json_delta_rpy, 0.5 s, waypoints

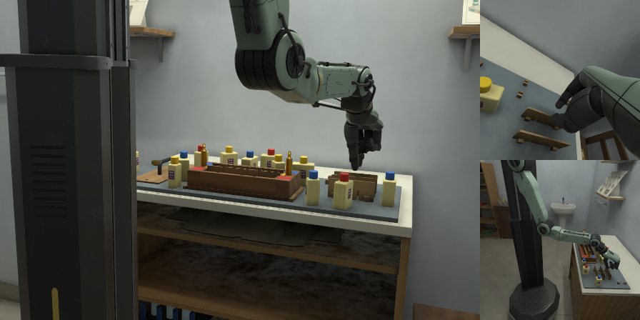R 433 521 93, 6 10 -99, 53 84 11, 4, tips 19 39 149, 21 73 150, 8 52 89, -13 48 80. Base. Camera 113 -706 327, 1 98 -19, 100 0 3

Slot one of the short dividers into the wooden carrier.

{"arm": {"position": {"x": -0.5, "y": -0.3, "z": -32.7}, "rotation": {"roll": -0.1, "pitch": -0.4, "yaw": 0.0}, "thumb": {"thumb_x": -0.1, "thumb_y": 0.0, "thumb_z": 0.0}, "index": {"index_x": -0.1, "index_y": -0.1, "index_z": 0.0}, "middle": {"middle_x": 0.0, "middle_y": 0.3, "middle_z": -0.6}, "ring": {"ring_x": 0.0, "ring_y": 0.1, "ring_z": -0.7}}, "base": {"forward": 0.1, "left": 0.0, "turn_left": 0.0}}
